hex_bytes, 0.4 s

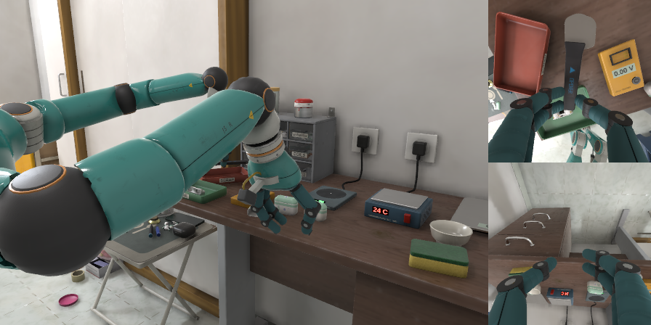R 80 263 588, 31 92 25, -78 10 61, 38, tips 0 -28 145, 12 27 146, -12 27 147. L -69 268 1051, 5 100 6, 46 3 -89, 13, tips 0 16 145, 12 -15 146, -12 -15 146. Camera 365, 0 25 97, 100 0 0

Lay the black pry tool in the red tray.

800800800800800800B2C80080080080080080080080080085B3DA87F7E87F59A9FFF800800800800800800800800800
